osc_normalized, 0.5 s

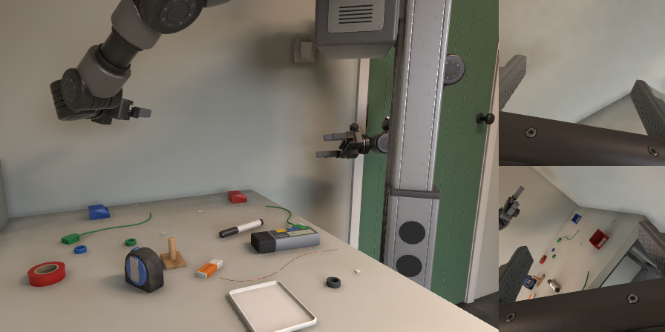R 138 -206 163, 93 37 -4, 27 -75 -60, 110. L 598 241 308, 13 -99 -10, -96 -10 -25, 109. Base. Camera 27 1042 342, 28 -94 -20, -96 -29 0

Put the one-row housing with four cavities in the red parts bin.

[0.000, 0.000, 0.000, 0.000, 0.000, 0.000, -1.00, -0.314, -0.554, -0.169, 0.387, 0.179, 0.120, 0.40, 0.000, 0.000, 0.000]
